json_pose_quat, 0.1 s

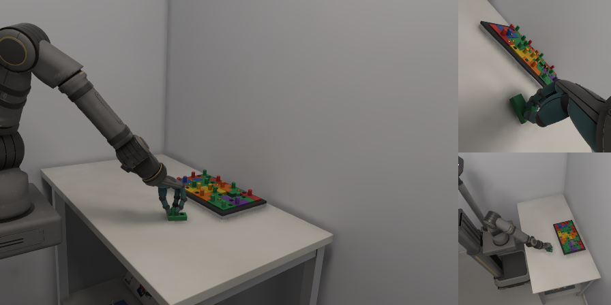R 433 -191 31, 8 0 -100, 100 -4 8, 6, tips 13 29 104, 20 46 106, 6 49 106. Base. Camera -58 -972 435, 64 73 -25, 76 -64 7
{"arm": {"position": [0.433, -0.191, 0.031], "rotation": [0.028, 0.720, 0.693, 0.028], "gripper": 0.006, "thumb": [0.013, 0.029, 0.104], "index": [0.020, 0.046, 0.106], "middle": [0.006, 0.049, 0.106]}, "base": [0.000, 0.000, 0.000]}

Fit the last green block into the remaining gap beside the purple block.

{"arm": {"position": [0.435, -0.191, 0.069], "rotation": [0.028, 0.716, 0.696, 0.028], "gripper": 0.000, "thumb": [0.014, 0.036, 0.102], "index": [0.019, 0.043, 0.105], "middle": [0.006, 0.045, 0.104]}}
